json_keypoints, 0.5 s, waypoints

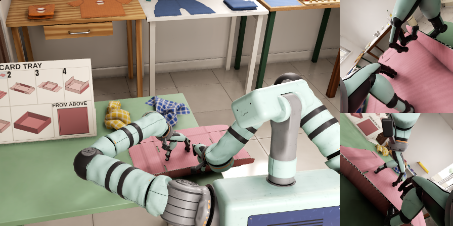R 466 111 40, 27 3 -96, 95 11 28, 30, tips 13 10 91, 13 68 91, 5 37 63. L 551 164 14, 2 -2 -100, -43 90 -3, 79, tips 13 7 104, 17 -84 105, 3 -85 105. Base. Camera -542 397 972, 81 -15 -57, -16 -99 3
{"right": {"points": [433.2, 107.1, 155.1, 442.3, 108.2, 32.9, 490.0, 113.9, 46.7], "thumb": [12.8, 9.8, 90.7], "index": [12.9, 68.1, 90.9], "middle": [5.2, 36.7, 62.6]}, "left": {"points": [548.6, 166.1, 133.5, 529.8, 208.3, 12.3, 572.0, 119.1, 14.9], "thumb": [12.6, 6.7, 103.5], "index": [17.4, -84.2, 105.1], "middle": [3.3, -84.8, 105.3]}, "base": [0.0, 0.0, 0.000]}

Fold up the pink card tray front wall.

{"right": {"points": [436.0, 106.4, 153.6, 444.8, 107.5, 31.3, 492.6, 113.2, 45.0], "thumb": [12.8, 9.4, 90.3], "index": [12.7, 68.2, 90.9], "middle": [5.2, 36.8, 62.7]}, "left": {"points": [549.9, 165.0, 121.9, 529.4, 208.7, 1.8, 570.4, 120.9, 1.9], "thumb": [12.7, 5.2, 104.8], "index": [17.5, -84.2, 105.1], "middle": [4.5, -83.9, 107.1]}, "base": [0.1, 0.0, 0.000]}
